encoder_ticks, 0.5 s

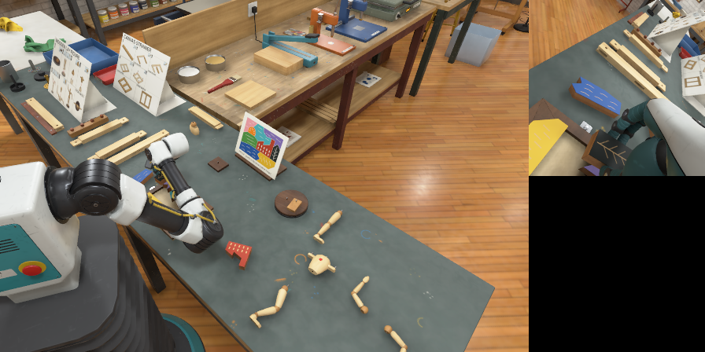R joints -3 37 123 49 -76 -13, 409 -282 975, 2 1 -100, 82 57 2, 30, tips 15 24 124, 24 69 126, 7 69 125, -10 42 56, -22 41 51. Torso joints 453. Base. Camera -578 -392 1887, 68 -20 -71, -28 -96 0
2019,2468,3446,2608,1181,1900,30,15,24,124,24,69,126,7,69,125,-10,42,56,-22,41,51,453,0,0,2048

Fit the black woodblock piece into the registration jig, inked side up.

1987,2316,3457,2455,1155,1886,15,17,43,119,23,59,123,6,59,122,-11,43,56,-21,41,51,453,0,0,2048
